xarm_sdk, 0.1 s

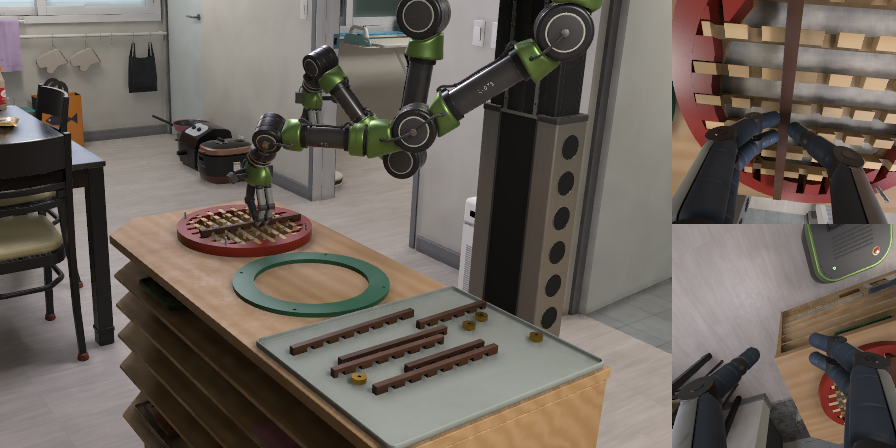R 219 -521 1018, 0 0 -100, 27 96 0, 54, tips 0 -36 145, 12 35 147, -12 35 147. L 521 -303 888, 0 7 -100, -3 -100 -7, 7, tips 0 12 145, 12 -12 146, -12 -12 146. Base. Camera 1505 1356 1527, -56 -76 -32, -81 59 3
right.set_servo_cartesian([219.3, -520.9, 1017.9, 179.8, 0.0, 164.3])
right.set_gripper_position(363)
right.move_thumb(0.0, -35.7, 145.4)
right.move_index(11.5, 35.3, 146.9)
right.move_middle(-11.5, 35.3, 146.9)
left.set_servo_cartesian([521.0, -302.9, 887.6, -176.1, -0.1, -1.7])
left.set_gripper_position(47)
left.move_thumb(0.0, 11.9, 144.7)
left.move_index(11.5, -12.3, 146.0)
left.move_middle(-11.5, -12.1, 146.4)
base.move(0.0, 0.0, 0.0)

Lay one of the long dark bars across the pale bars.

right.set_servo_cartesian([219.5, -520.8, 1017.9, 179.9, 0.0, 164.3])
right.set_gripper_position(361)
right.move_thumb(0.0, -35.6, 145.1)
right.move_index(11.5, 35.1, 146.1)
right.move_middle(-11.5, 35.1, 146.1)
left.set_servo_cartesian([520.2, -302.6, 883.5, -175.8, 0.0, -1.7])
left.set_gripper_position(0)
left.move_thumb(0.0, 1.4, 140.4)
left.move_index(11.5, -3.7, 142.4)
left.move_middle(-11.5, -2.4, 142.8)
